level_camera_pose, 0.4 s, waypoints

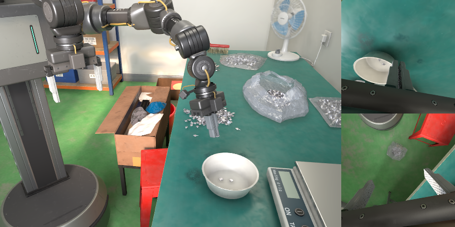R -252 296 652, 0 100 0, 79 0 62, 110. L 136 455 686, 23 94 -27, 76 0 65, 4. Camera 553, 0 49 87, 100 0 0
R437574413500600500579500562110 L534614421523594473576500565004

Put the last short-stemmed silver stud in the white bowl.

L533616397533586461576500565006
